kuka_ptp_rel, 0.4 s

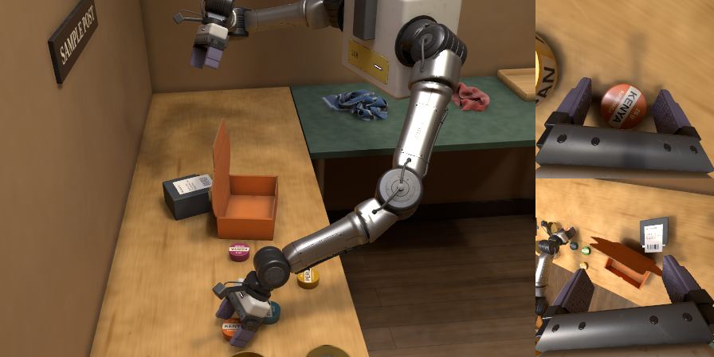R joints 69 45 -52 121 70 -89 -117, 512 -165 447, 44 31 -84, 13 -95 -28, 94. L joints 38 34 -48 53 -136 36 15, 662 401 26, 59 0 -81, 0 -100 0, 83. Torso joints 470. Base. Camera 936 1308 985, -33 -79 -51, -92 39 -2

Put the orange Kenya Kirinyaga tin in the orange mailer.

L: PTP_REL {A1 0.25, A2 -0.43, A3 -0.06, A4 -1.07, A5 0.56, A6 -0.47, A7 -0.83}
L: GRIP(47.0)
